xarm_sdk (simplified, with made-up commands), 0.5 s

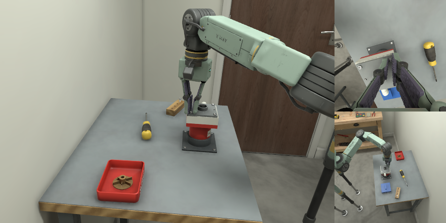R 666 -100 139, 0 1 -100, 90 -43 0, 8. Base. Camera 820 630 473, -10 -90 -43, -100 9 4
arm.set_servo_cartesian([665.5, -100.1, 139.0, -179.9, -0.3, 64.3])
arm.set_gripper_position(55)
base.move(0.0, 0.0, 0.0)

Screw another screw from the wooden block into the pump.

arm.set_servo_cartesian([663.2, -94.3, 138.9, -180.0, -0.2, -4.5])
arm.set_gripper_position(40)
base.move(-0.1, 0.1, 0.0)
